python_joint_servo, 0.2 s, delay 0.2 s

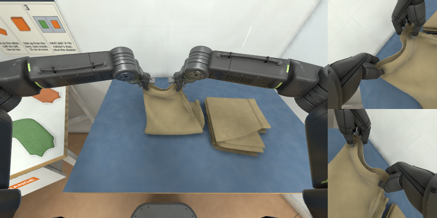R joints 97 36 -93 107 63 -70 63, 552 -61 180, 0 0 -100, 97 26 0, 1, tips 16 42 101, 17 57 105, 3 55 104, -10 49 102, -23 53 92. L joints 100 38 -97 110 64 -69 65, 545 75 181, 0 0 -100, -97 23 0, 0, tips 14 -50 100, 20 -61 105, 3 -59 105, -10 -57 102, -23 -58 92. Torso joints 652. Base. Head 0 49. Camera 137 0 539, 66 0 -75, 0 -100 0
right.servo_j([1.688, 0.620, -1.625, 1.870, 1.100, -1.220, 1.093])
right.gripper.move(0.001)
right.move_thumb(0.016, 0.042, 0.101)
right.move_index(0.017, 0.057, 0.105)
right.move_middle(0.003, 0.055, 0.104)
right.move_ring(-0.010, 0.049, 0.102)
right.move_little(-0.023, 0.053, 0.092)
left.servo_j([1.744, 0.660, -1.686, 1.916, 1.115, -1.200, 1.140])
left.gripper.move(0.000)
left.move_thumb(0.014, -0.050, 0.100)
left.move_index(0.020, -0.061, 0.105)
left.move_middle(0.003, -0.059, 0.105)
left.move_ring(-0.010, -0.057, 0.102)
left.move_little(-0.023, -0.058, 0.092)
torso.move(0.652)
base.move(0.000, 0.000, 0.000)
head.move(-0.002, 0.849)

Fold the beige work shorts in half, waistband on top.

right.servo_j([1.686, 0.617, -1.626, 1.860, 1.102, -1.216, 1.088])
right.gripper.move(0.000)
right.move_thumb(0.016, 0.054, 0.095)
right.move_index(0.017, 0.045, 0.101)
right.move_middle(0.004, 0.051, 0.103)
left.servo_j([1.741, 0.657, -1.686, 1.906, 1.117, -1.196, 1.133])
left.move_thumb(0.020, -0.079, 0.076)
left.move_index(0.017, -0.038, 0.098)
left.move_middle(0.004, -0.049, 0.101)
base.move(-0.001, 0.000, 0.000)
